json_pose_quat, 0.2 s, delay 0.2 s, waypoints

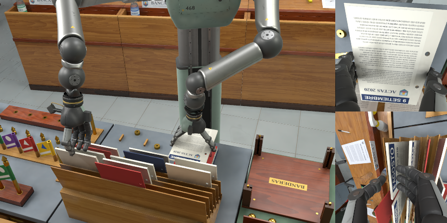R 678 -472 345, 29 -11 -95, -89 34 -31, 22, tips 0 -21 145, 23 19 146, 0 19 146, -23 19 147. L 463 -85 118, -3 -3 -100, 38 92 -4, 126, tips 0 83 140, 23 -80 143, 0 -80 143, -23 -80 143. Base. Camera 1560 -166 1165, -78 -1 -62, 4 100 -6
{"right": {"position": [0.678, -0.472, 0.345], "rotation": [0.087, -0.558, 0.815, -0.129], "gripper": 0.022, "thumb": [0.000, -0.021, 0.145], "index": [0.023, 0.019, 0.146], "middle": [0.000, 0.019, 0.146], "ring": [-0.023, 0.019, 0.147]}, "left": {"position": [0.463, -0.085, 0.118], "rotation": [0.012, -0.193, -0.981, 0.020], "gripper": 0.126, "thumb": [0.000, 0.083, 0.140], "index": [0.023, -0.080, 0.143], "middle": [0.000, -0.080, 0.143], "ring": [-0.023, -0.080, 0.143]}, "base": [0.000, 0.000, 0.000]}

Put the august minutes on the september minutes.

{"right": {"position": [0.678, -0.472, 0.338], "rotation": [0.086, -0.557, 0.816, -0.127], "gripper": 0.021, "thumb": [0.000, -0.020, 0.144]}, "left": {"position": [0.464, -0.084, 0.111], "rotation": [0.010, -0.194, -0.981, 0.020], "thumb": [0.000, 0.065, 0.147], "index": [0.023, -0.071, 0.146], "middle": [0.000, -0.070, 0.147], "ring": [-0.023, -0.072, 0.146]}}
